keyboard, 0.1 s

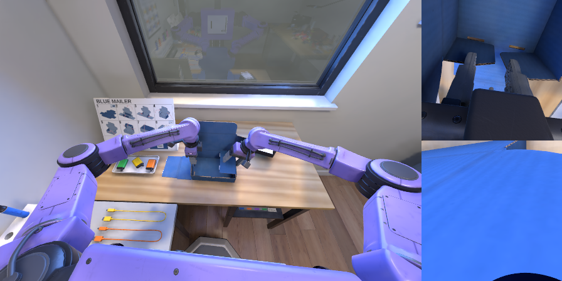R 103 601 375, -42 91 6, 91 42 -4, 64. L -85 599 392, 0 100 0, -4 0 -100, 39. Base. Head 5 50. Camera 685, 0 76 65, 100 0 0

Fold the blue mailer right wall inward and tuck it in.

R> d1 f5 s1 i2 e1 l3 x6
